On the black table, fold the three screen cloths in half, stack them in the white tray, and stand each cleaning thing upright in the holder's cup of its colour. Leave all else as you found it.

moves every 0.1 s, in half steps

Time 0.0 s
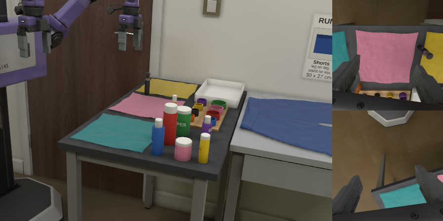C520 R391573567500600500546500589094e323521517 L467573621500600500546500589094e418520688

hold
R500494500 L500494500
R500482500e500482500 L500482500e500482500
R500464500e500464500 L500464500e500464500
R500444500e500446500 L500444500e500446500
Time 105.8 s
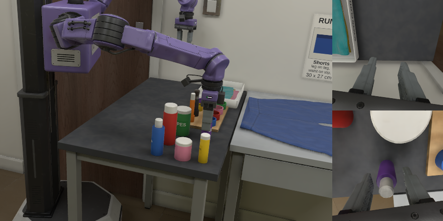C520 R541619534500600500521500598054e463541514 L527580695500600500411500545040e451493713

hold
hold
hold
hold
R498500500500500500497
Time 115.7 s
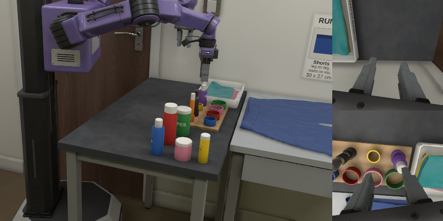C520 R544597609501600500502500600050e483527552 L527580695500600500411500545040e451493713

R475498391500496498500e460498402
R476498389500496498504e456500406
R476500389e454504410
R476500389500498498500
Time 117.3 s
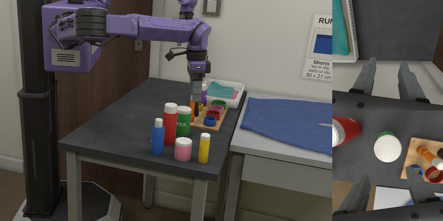C520 R530597544507600501495499600064e450536507 L527580695500600500411500545040e451493713

R476500389500496498500
R476500389500496498503
R476500389
R476502389498498498500
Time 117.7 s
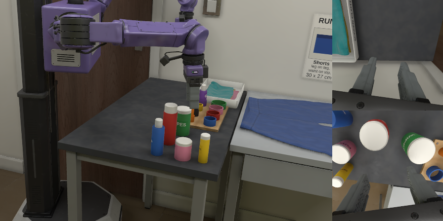C520 R526597525508600501493499600067e441541502 L527580695500600500411500545040e451493713

R476500389498498498500
R476502389498498498503
R475512393500496498500
R478528404
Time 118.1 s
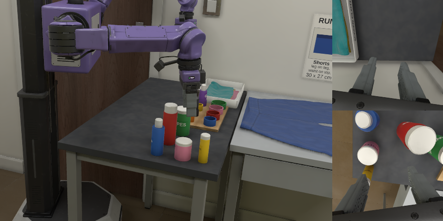C520 R523597509509600501492499600070e434546500 L527580695500600500411500545040e451493713

R484556430500498498500
R490582457
R496600480
R499606492
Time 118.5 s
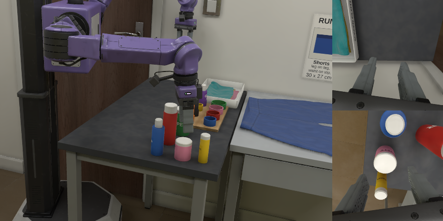C520 R521607500510600502491499600070e432549499 L527580695500600500411500545040e451493713

R500594498
R500576500
R500550500
hold
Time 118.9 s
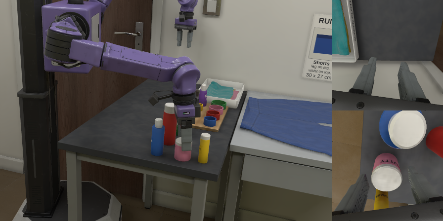C520 R521620500510600502491499600070e433550499 L527580695500600500411500545040e451493713

hold
hold
hold
R498500500500500500497
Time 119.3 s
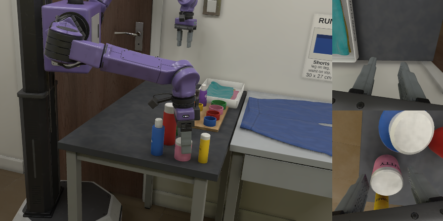C520 R521621500510599501491499600070e433550499 L527580695500600500411500545040e451493713

hold
R500498500500500500497
hold
R500498502500500500497
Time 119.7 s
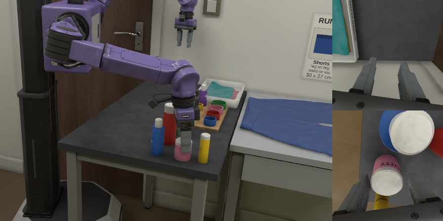C520 R521621499510599501491499600061e433550499 L527580695500600500411500545040e451493713

hold
R500500500500500500497
R500500500
R500500500500500500497
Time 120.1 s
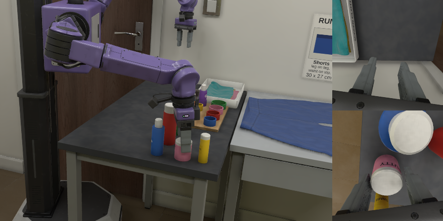C520 R521621500510599501491499600055e433550499 L527580695500600500411500545040e451493713

hold
R500500500500500500497
hold
R500500500500500500497
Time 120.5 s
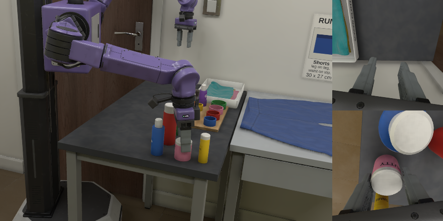C520 R521621500510599501491499600052e433550499 L527580695500600500411500545040e451493713

hold
R500500500500500500497
hold
R500500500500500500497
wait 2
R500484500
R500466502
R501440506
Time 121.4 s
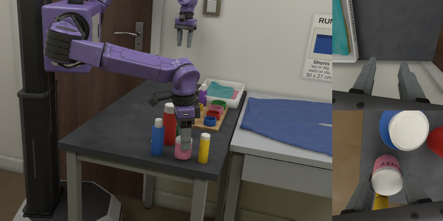C520 R521619500510599502491499600049e433550499 L527580695500600500411500545040e451493713

R507424515
R519428534
R531446557500502500500
R541468576e543476512
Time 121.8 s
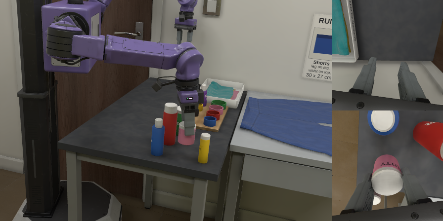C520 R524609505510599501492499600049e434548499 L527580695500600500411500545040e451493713

R547484586500504500500
R548494591
R548498591500504500500
R550498593
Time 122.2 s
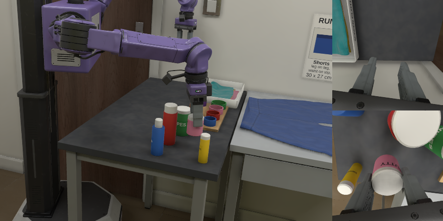C520 R531608518510599501493500600049e442544502 L527580695500600500411500545040e451492713

R548500593500504500500
R548498593
R546500594500504500500
R542500596
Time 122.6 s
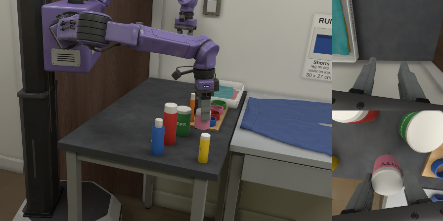C520 R538608532510600500495500600049e452539508 L527580695500600500411500545040e451492713

R538500598500504498500
R533498599e556484543
R531498599500504498500e554486545
R529498601e554490547
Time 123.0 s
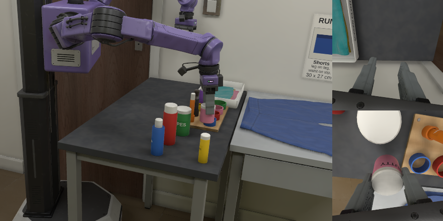C520 R544608547510599500497500600049e461536514 L527580695500600500411500545040e451493713

R529498599500504500500
R529498601
R531498601500504500500
R529500601
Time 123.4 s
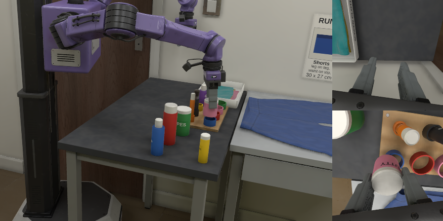C520 R548608562510599500499501600049e469534523 L527580695500600500411500545040e451493713

R531498599e551496565
R529500601500504498500
R529500599
R529500599
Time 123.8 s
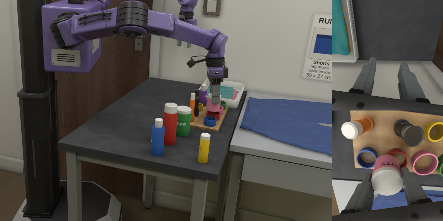C520 R553608577510599499501501600049e477533533 L527580695500600500411500545040e451493713

R531498601500504500500
R529500601e541510582
R530504597500504500500
R523516576
